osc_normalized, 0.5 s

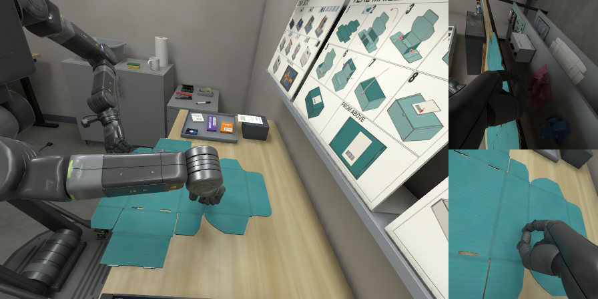R 576 -112 847, -15 -10 -98, 33 93 -14, 0, tips 33 78 94, 29 110 121, 5 40 64, -10 38 58, -22 37 54. L 306 125 805, 60 5 -80, -8 100 1, 0, tips 33 -78 95, 28 -110 121, 5 -41 64, -10 -37 58, -22 -37 55. Base. Camera 591 -503 1303, 7 83 -55, 99 0 13

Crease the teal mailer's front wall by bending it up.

[-0.005, -0.003, -0.066, 0.000, 0.000, 0.000, 1.00, 0.000, 0.000, 0.000, 0.000, 0.000, 0.000, 0.000, 0.000, 0.000, 0.000, 0.000, 0.000, 0.000, 0.000, 0.000, 0.123, -0.004, 0.003, 0.007, -0.069, -0.058, 1.00, 0.000, 0.000, 0.000, 0.000, 0.000, 0.000, 0.000, 0.000, 0.000, 0.000, 0.000, 0.000, 0.000, 0.000, 0.000, 0.000, 0.000, 0.000]
